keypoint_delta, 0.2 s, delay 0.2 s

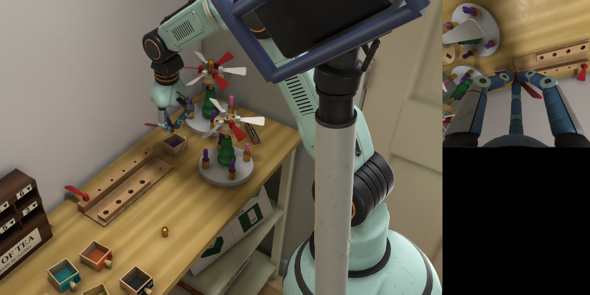R -121 838 1056, 1 100 6, -99 2 -14, 8, tips 0 -12 146, 10 5 145, -11 6 146. Base. Camera 1815, 1 65 76, 100 -1 0

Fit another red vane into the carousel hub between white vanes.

R587482527500500517493500505t499521487i477488483m527483478 B500500500
